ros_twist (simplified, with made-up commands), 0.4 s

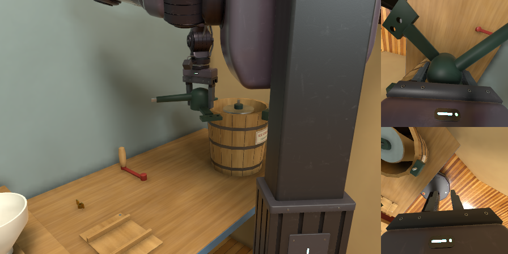R 334 -179 390, -1 0 -100, 4 -100 0, 30. L 369 177 294, 0 0 -100, 57 82 0, 72. Base. Camera -642 237 573, 94 -2 -34, -3 -100 -2

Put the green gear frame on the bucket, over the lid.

right_twist: {linear: {x: 0.000, y: -0.001, z: 0.000}, angular: {x: 0.00, y: 0.00, z: 0.00}}
right_gripper: {position: 0.030}
left_twist: {linear: {x: 0.102, y: -0.055, z: 0.176}, angular: {x: 0.00, y: 0.01, z: -1.84}}
left_gripper: {position: 0.058}
cmd_vel: {linear: {x: 0.000, y: 0.000}, angular: {z: 0.000}}
